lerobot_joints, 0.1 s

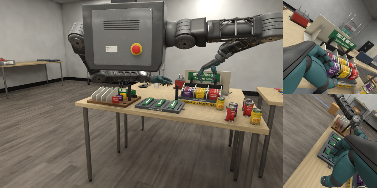R joints 50 98 -63 113 -53 64 102, 372 -398 237, 0 0 -100, 14 99 0, 49, tips 15 15 124, 21 79 126, 4 79 125, -13 79 122. L joints 45 12 -61 67 100 -19 21, 607 -153 177, -17 -94 -30, -99 17 1, 30, tips 15 -24 125, 23 -69 126, 7 -69 126, -10 -40 66. Torso joints 397. Base. Camera -834 -244 431, 95 20 -24, 21 -98 0
{"right_j1.pos": 50.3, "right_j2.pos": 97.9, "right_j3.pos": -62.9, "right_j4.pos": 113.4, "right_j5.pos": -53.0, "right_j6.pos": 64.4, "right_j7.pos": 102.2, "right_grip.pos": 51, "right_thumb_x.pos": 14.8, "right_thumb_y.pos": 15.1, "right_thumb_z.pos": 124.3, "right_index_x.pos": 20.6, "right_index_y.pos": 78.7, "right_index_z.pos": 125.6, "right_middle_x.pos": 3.9, "right_middle_y.pos": 78.6, "right_middle_z.pos": 125.2, "right_ring_x.pos": -12.9, "right_ring_y.pos": 78.7, "right_ring_z.pos": 122.0, "left_j1.pos": 44.9, "left_j2.pos": 11.6, "left_j3.pos": -61.5, "left_j4.pos": 67.1, "left_j5.pos": 99.9, "left_j6.pos": -18.7, "left_j7.pos": 20.9, "left_grip.pos": 31, "left_thumb_x.pos": 14.7, "left_thumb_y.pos": -24.4, "left_thumb_z.pos": 124.6, "left_index_x.pos": 23.3, "left_index_y.pos": -69.0, "left_index_z.pos": 125.8, "left_middle_x.pos": 6.7, "left_middle_y.pos": -69.1, "left_middle_z.pos": 125.5, "left_ring_x.pos": -9.8, "left_ring_y.pos": -40.3, "left_ring_z.pos": 65.9, "t1.pos": 397.0, "forward.pos": 0.0, "left.pos": 0.0, "turn_left.pos": 0.0}

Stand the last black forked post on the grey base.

{"right_j1.pos": 50.3, "right_j2.pos": 97.9, "right_j3.pos": -62.8, "right_j4.pos": 113.4, "right_j5.pos": -53.1, "right_j6.pos": 64.4, "right_j7.pos": 102.3, "right_grip.pos": 51, "right_thumb_x.pos": 14.7, "right_thumb_y.pos": 15.2, "right_thumb_z.pos": 124.3, "right_index_x.pos": 20.6, "right_index_y.pos": 78.5, "right_index_z.pos": 125.6, "right_middle_x.pos": 4.0, "right_middle_y.pos": 78.5, "right_middle_z.pos": 125.3, "right_ring_x.pos": -12.9, "right_ring_y.pos": 78.6, "right_ring_z.pos": 122.0, "left_j1.pos": 41.2, "left_j2.pos": 19.9, "left_j3.pos": -57.5, "left_j4.pos": 75.0, "left_j5.pos": 101.9, "left_j6.pos": -22.1, "left_j7.pos": 19.1, "left_grip.pos": 31, "left_thumb_x.pos": 14.9, "left_thumb_y.pos": -24.9, "left_thumb_z.pos": 124.7, "left_index_x.pos": 23.3, "left_index_y.pos": -69.0, "left_index_z.pos": 125.8, "left_middle_x.pos": 6.6, "left_middle_y.pos": -69.2, "left_middle_z.pos": 125.5, "left_ring_x.pos": -9.8, "left_ring_y.pos": -40.3, "left_ring_z.pos": 66.0, "t1.pos": 397.1, "forward.pos": 0.0, "left.pos": 0.0, "turn_left.pos": 0.0}
